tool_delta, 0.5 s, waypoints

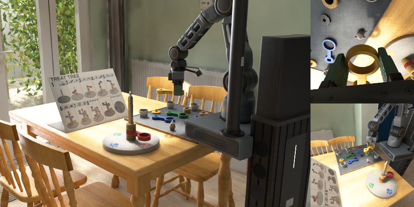R 113 377 1664, 1 100 0, -12 0 -99, 56. Base. Camera 592, 0 25 97, 100 0 0

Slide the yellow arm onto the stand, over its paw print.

R411568452501500397490 B500500500
